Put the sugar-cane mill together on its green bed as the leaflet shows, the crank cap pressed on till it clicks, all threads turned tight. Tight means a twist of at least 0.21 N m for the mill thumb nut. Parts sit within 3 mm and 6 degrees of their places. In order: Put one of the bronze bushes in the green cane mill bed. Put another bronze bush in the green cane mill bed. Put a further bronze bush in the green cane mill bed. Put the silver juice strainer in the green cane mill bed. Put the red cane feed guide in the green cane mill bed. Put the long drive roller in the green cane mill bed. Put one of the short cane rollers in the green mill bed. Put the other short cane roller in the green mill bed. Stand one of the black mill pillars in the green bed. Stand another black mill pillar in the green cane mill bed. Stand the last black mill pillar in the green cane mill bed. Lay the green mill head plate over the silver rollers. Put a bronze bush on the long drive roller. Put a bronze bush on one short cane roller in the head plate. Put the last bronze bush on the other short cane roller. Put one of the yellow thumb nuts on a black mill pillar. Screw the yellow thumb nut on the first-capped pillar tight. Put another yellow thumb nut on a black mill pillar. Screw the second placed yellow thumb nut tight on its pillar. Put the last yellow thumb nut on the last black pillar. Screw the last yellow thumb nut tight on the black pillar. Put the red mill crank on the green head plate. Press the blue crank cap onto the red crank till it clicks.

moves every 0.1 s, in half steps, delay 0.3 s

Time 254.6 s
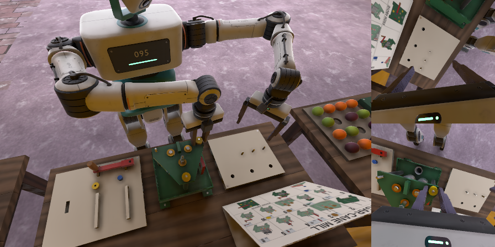C553 R517642331500600500584500554036e443569318 L577645347500600500421500561127e591573420

R500500500500396500500
R500500500500398500500
R500500500500398500500
R500500500500404500500
R500500500500438500500
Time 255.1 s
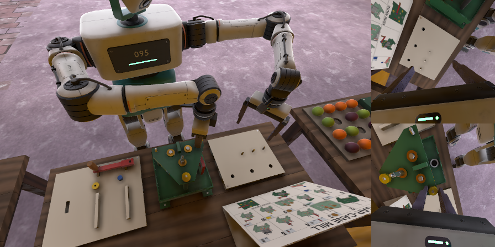C553 R517642330500600500502500600036e443572318 L577645347500600500421500561127e591573420

hold
hold
R500500500500500500464
hold
hold
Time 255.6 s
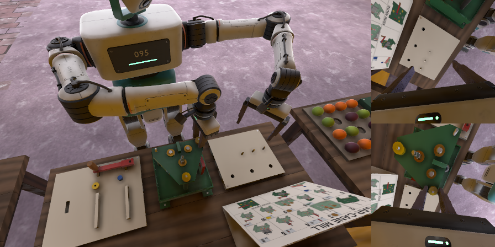C553 R517642330500600500456500590036e443573318 L577645347500600500421500561127e591573420

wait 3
R500500500500504500500
R500500500500522500500
R500500500500540500500
R500500500500534500500
R500500500500516500500
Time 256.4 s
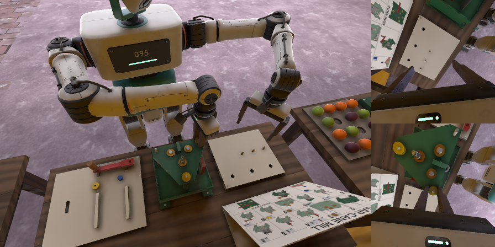C553 R517642330500600500461500592029e443573318 L577645347500600500421500561127e591573420

hold
hold
R500500500500502500511
hold
hold
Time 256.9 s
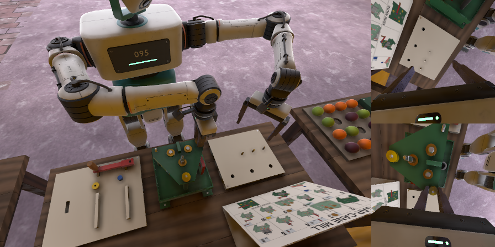C553 R517642330500600500474500597029e443573318 L577645347500600500421500561127e591573420

hold
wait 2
R500490500500502500500
R498472501500504500500
R489450497500508500500
R468430491500514500500
